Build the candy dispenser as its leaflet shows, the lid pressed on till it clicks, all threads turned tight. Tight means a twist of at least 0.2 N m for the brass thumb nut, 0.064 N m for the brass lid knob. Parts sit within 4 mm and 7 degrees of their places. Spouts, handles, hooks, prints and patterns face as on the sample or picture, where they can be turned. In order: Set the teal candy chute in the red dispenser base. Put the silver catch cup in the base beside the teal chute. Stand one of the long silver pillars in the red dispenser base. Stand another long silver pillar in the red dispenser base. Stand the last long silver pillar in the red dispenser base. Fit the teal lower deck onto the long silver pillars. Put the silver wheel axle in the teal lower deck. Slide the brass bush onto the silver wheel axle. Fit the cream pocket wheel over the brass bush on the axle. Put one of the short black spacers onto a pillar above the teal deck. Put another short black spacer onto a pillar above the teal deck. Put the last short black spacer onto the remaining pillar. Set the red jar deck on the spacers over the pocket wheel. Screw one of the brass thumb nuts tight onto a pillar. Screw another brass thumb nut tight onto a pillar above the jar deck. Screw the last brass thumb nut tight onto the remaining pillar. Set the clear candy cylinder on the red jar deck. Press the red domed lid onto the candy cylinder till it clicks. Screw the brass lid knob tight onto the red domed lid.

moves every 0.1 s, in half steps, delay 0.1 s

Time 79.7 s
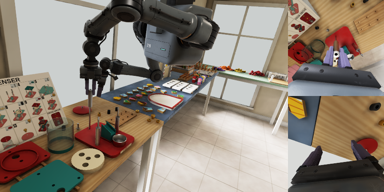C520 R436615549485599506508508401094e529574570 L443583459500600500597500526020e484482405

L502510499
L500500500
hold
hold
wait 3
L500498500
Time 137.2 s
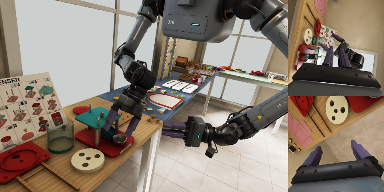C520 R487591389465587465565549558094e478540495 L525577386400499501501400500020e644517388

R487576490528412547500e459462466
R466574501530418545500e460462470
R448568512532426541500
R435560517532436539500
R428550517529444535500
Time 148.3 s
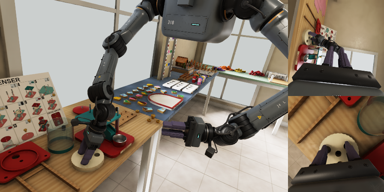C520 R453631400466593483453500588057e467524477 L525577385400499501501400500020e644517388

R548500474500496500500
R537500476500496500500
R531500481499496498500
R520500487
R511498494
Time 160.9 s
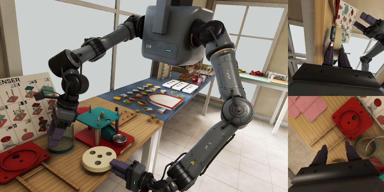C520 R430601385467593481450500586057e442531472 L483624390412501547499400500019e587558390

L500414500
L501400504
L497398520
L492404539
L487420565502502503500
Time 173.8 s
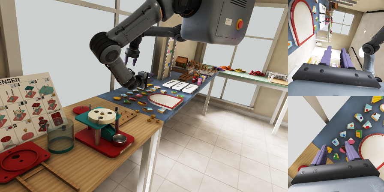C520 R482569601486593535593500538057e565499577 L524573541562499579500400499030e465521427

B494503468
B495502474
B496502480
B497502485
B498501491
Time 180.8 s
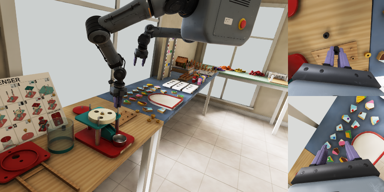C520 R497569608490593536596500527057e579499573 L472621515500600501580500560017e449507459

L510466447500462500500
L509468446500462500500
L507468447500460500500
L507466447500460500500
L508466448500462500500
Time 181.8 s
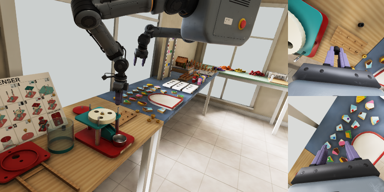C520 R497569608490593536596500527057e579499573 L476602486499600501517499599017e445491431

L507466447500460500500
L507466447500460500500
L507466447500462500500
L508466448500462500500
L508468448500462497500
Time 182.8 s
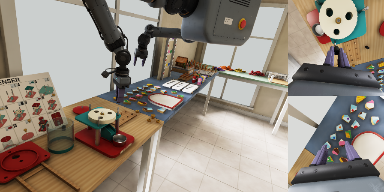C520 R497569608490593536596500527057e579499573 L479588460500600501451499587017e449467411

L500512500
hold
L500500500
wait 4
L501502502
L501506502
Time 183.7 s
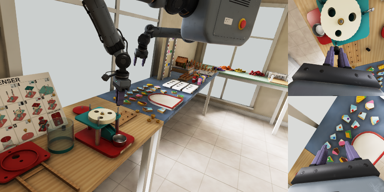C520 R497569608490593536596500527057e579499573 L479591459499600501450499586017e449469411

L501510502
L501510502
L500510500
L500510500
L500510500
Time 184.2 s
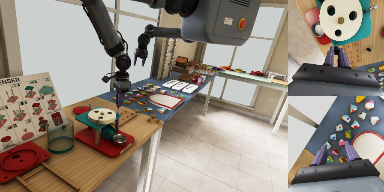C520 R497569608490593536596500527057e579499573 L480593459499600501450499586017e449471412

L500510500
L500510500
L500510500
L498510501
L498510501
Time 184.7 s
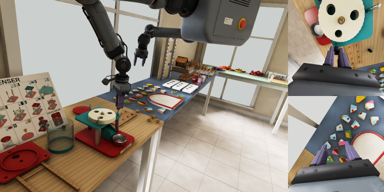C520 R497569608490593536596500527057e579499573 L480596459500600501450499586017e448473413

L500508500
L500510500
L500500500
hold
hold
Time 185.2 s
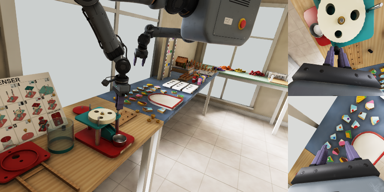C520 R497569608490593536596500527057e579499573 L480597459500600501450499586017e448474414

hold
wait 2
L500498500
L502496499
L502498499
L500504500
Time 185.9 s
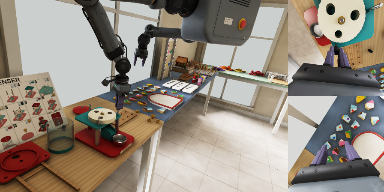C520 R497569608490593536596500527057e579499573 L480597459499600501450499586017e448473413

L500510500
L500510500
L500508500
hold
hold
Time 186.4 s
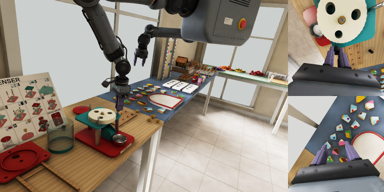C520 R497569608490593536596500527057e579499573 L480599459500600501450499586017e448475414

hold
L500506500
L500514500
L500522500
L500526500
L500522500
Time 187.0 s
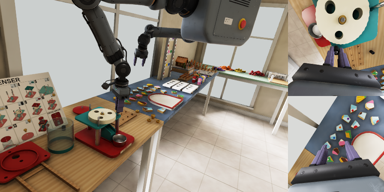C520 R497569608490593536596500527057e579499573 L480602459500600501450499586017e448477415

L500516500
hold
L500502500500500500514
hold
hold
hold
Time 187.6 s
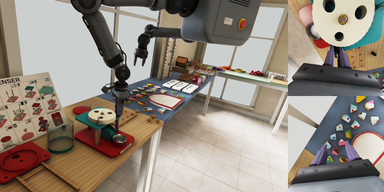C520 R497569608490593536596500527057e579499573 L480605459499600501450499586017e448480416

hold
hold
hold
hold
L500490500
L500478500
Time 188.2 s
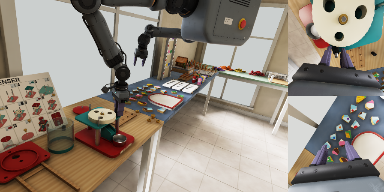C520 R497569608490593536596500527057e579499573 L480605459499600501450499586031e448480416

L500460500
L496446508500502500500
L484452535500514500500
L473472566500526500505
L467500585500532500500
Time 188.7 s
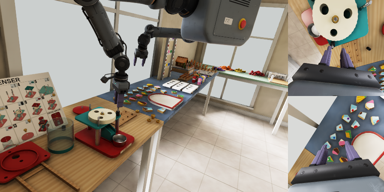C520 R497569608490593536596500527057e579499573 L478594464499600501456499590031e448474414

L464524591498534501500
L464534591499536498500
L464536591499536498500
L462536589498536501500
L464536591500536500500e497548578
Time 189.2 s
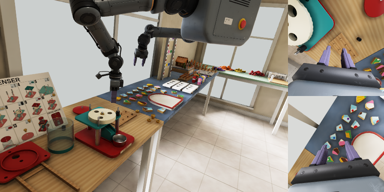C520 R497569608490593536596500527057e579499573 L468601489500600500488500599036e445489429

L464536591500534500500
L462536589501534502500
L467544583501532502500
L471554570500528500500
L481560545500518500500
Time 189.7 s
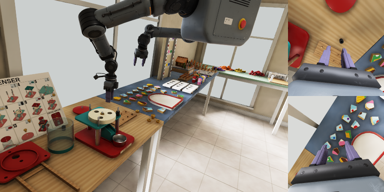C520 R497569608490593536596500527057e579499573 L458613513500600500520500598036e446502450

L492560519
L497548502501502502500
L500528500
hold
L500504500
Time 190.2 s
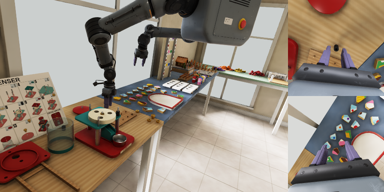C520 R497569608490593536596500527057e579499573 L457625518500600500526500596036e450509459

hold
hold
hold
L503508500
L503518500
L504530502
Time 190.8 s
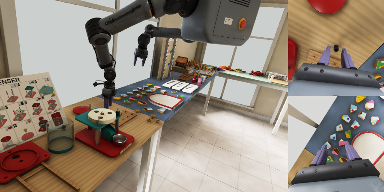C520 R497569608490593536596500527057e579499573 L457625518500600500526500597036e451510459

L501538502
L503534500
L502524499498500501500
L500512500
L498502501500500500500
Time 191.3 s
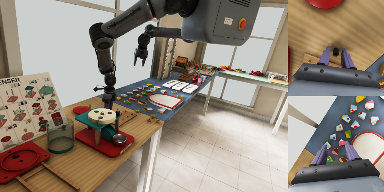C520 R497569608490593536596500527057e579499573 L458634518500600500526500597036e454514462

hold
L500500500500500500472
hold
L500500500
hold
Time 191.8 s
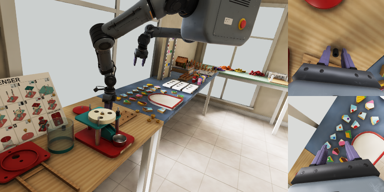C520 R497569608490593536596500527057e579499573 L458634518500600500526500597036e454514463

hold
hold
hold
hold
L500492500
L499480498
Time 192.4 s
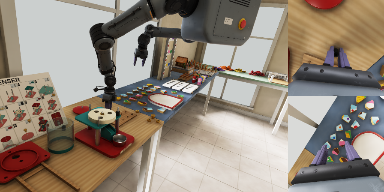C520 R497569608490593536596500527057e579499573 L457634518500600500526500597017e454514463

L497462492
L497448482500502500500
L491442459499506498500
L484442437499508498500
L482442423500508500500
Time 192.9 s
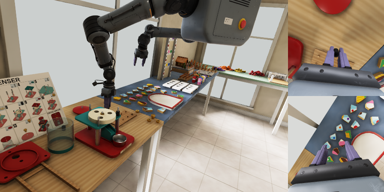C520 R497569608490593536596500527057e579499573 L456622511500600499529501596017e449508455

L482442421500510500500
L481442419499510498500
L481442419499510498500
L481444419500510500500
L481444419500510500500
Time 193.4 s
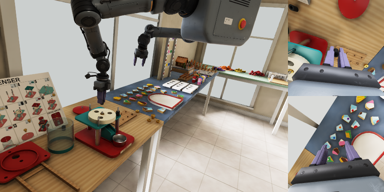C520 R497569608490593536596500527057e579499573 L450605489500600499538501593017e444491434

L481442419499510498500
L481442419499510498500
L481444422500510500500
L481450426500508500500
L486472438500506500500
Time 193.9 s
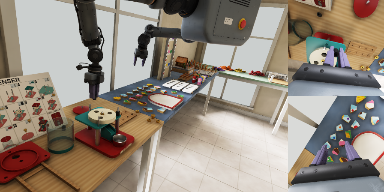C520 R497569608490593536596500527057e579499573 L445589467499600499547501589017e447471415

L490496454500506500500
L495512476
L497518492
L500512500
L500504500
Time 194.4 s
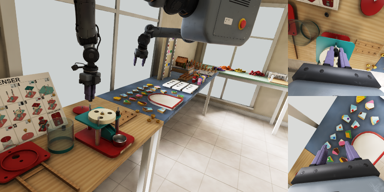C520 R497569608490593536596500527057e579499573 L443590459500600499549501587017e450465410

hold
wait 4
L500502500
L500506500
L500508500502500499500
L498508501
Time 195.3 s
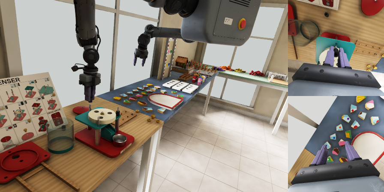C520 R497569608490593536596500527057e579499573 L443591459499600499549501587017e450465410

L498508501
L500510500
L500510500
L500510500
L500510500
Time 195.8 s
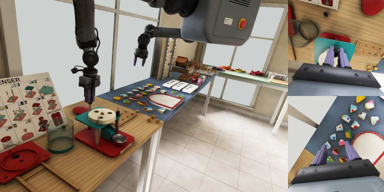C520 R497569608490593536596500527057e579499573 L442593459500600500549500587017e449467411

L500510500
L500510500
L500510500
L500510500
L500508500
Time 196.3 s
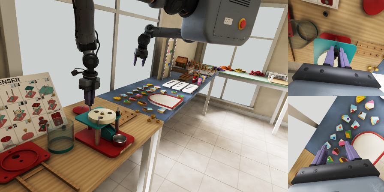C520 R497569608490593536596500527057e579499573 L442596459500600500549500587017e449468412

L500508500
L500510500
L500510500
L500500500
hold
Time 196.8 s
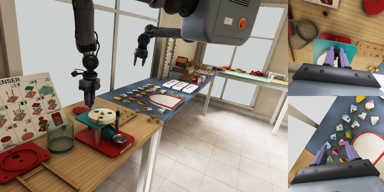C520 R497569608490593536596500527057e579499573 L442597459500600500549500587017e448469413

hold
hold
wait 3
L498496501
L496496501
L497502500
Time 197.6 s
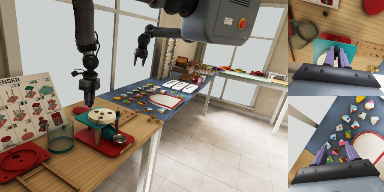C520 R497569608490593536596500527057e579499573 L442597459500600500549500587017e449469412

L500508500
L500510500
L500512500
L500500500
hold
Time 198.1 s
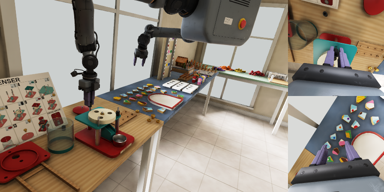C520 R497569608490593536596500527057e579499573 L442597459500600500549500587017e448469413

hold
hold
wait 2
L500498500
hold
L498498501
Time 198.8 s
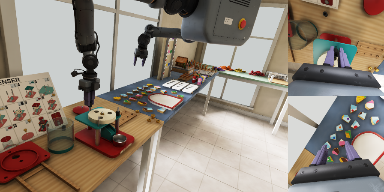C520 R497569608490593536596500527057e579499573 L442597459500600500549500587017e449469413

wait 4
L500500500
L501502502
L501506502
L502508499
L500510500
hold
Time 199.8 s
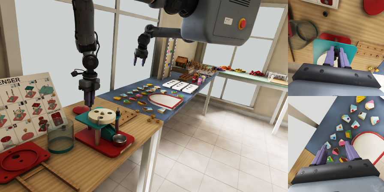C520 R497569608490593536596500527057e579499573 L442597460500600500549500587017e448469413

L500500500
hold
hold
hold
hold
hold
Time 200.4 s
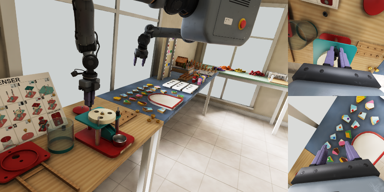C520 R497569608490593536596500527057e579499573 L442597460500600500549500587017e448469413

L502500499
L503498498
hold
L500502497
L500508500
L500510500
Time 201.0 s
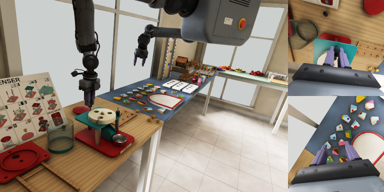C520 R497569608490593536596500527057e579499573 L442597459500600500549500587017e449469412

L500500500
hold
hold
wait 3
L500498500
hold
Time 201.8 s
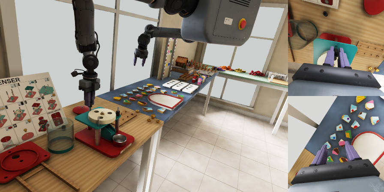C520 R497569608490593536596500527057e579499573 L442597459500600500549500587017e449469412

L500498500
hold
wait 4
L500502500
L500506500
L502506499
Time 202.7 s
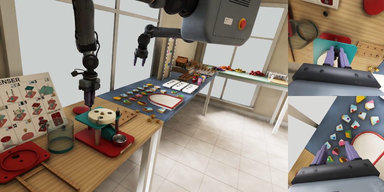C520 R497569608490593536596500527057e579499573 L442597459500600500549500587017e449469412

L502506499
hold
hold
L500506500
hold
L503506500
hold
L503506498
hold
hold
L500506497
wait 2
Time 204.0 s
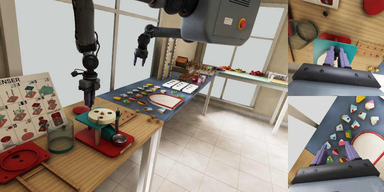C520 R497569608490593536596500527057e579499573 L442597459500600500549500587017e449469412

L498506497
L497506500
L498504501
hold
L501506502
L501506504
L504506505
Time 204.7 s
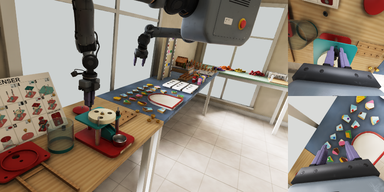C520 R497569608490593536596500527057e579499573 L442597459500600500549500587017e449469413

L505506504
hold
L502502503
L501504502
L501504502
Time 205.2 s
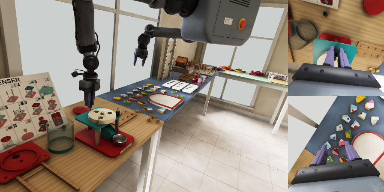C520 R497569608490593536596500527057e579499573 L442598459499600500549501587017e448470413

L501504502
L501506502
L501506502
L500506500500500500500
L500506500
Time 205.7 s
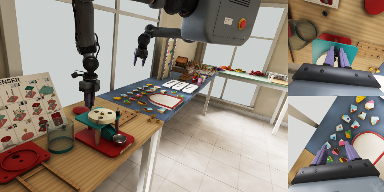C520 R497569608490593536596500527057e579499573 L442599459500600500549500587017e448471413

L500504500498500501500
L500504500
L500506500
L500506500
L500504500
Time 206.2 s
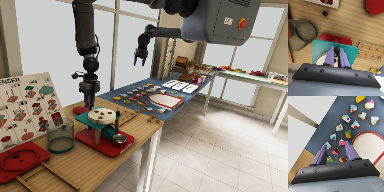C520 R497569608490593536596500527057e579499573 L442601459499600499549501587017e448472414

L500506500
L500506500
L498506501
L498506501
L500506500
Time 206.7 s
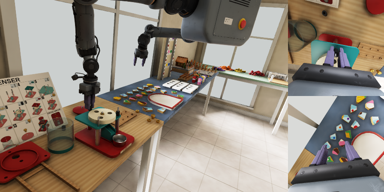C520 R497569608490593536596500527057e579499573 L442602459499600499549501587017e448473415

L500504500
L500504500
L500506500
L500506500
L500506500
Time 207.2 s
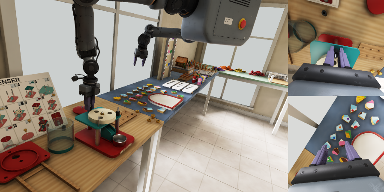C520 R497569608490593536596500527057e579499573 L442603459499600499549501587017e447474415

L500506500
L500506500
L500504500
L500504500
L500506500
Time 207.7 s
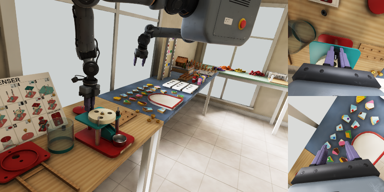C520 R497569608490593536596500527057e579499573 L442605459499600499549501587017e447475416

L500506500
L500508500
hold
L502508499
L502506499500500500500
hold
L503506500
L503506500502500499500
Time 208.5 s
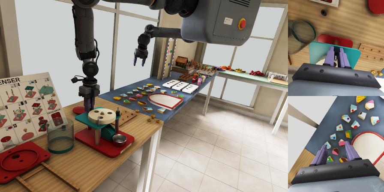C520 R497569608490593536596500527057e579499573 L442605459500600500549501587017e447475416

L500500500500500500500
hold
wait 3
L500500500500500500514
hold
hold
